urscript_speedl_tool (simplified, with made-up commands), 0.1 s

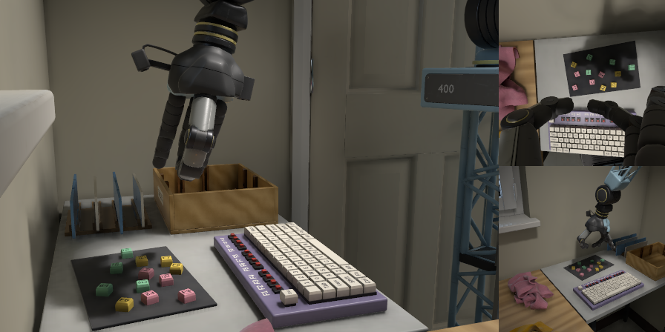R -88 141 685, -22 96 -17, -22 12 97, 21, tips 0 -26 158, 30 121 161, 0 19 160, -30 121 161. Base. Camera 306, 0 18 98, 100 0 0

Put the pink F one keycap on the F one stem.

speedl(in_tool([0.038, 0.029, 0.115, -0.32, -0.46, -0.14]), a=5)
rq_move(224)
set_thumb([0.000, -0.024, -0.008])
set_index([0.000, 0.000, 0.000])
set_middle([0.000, -0.018, -0.011])
set_ring([0.000, 0.000, 0.000])
set_base([0.000, 0.000, 0.00])
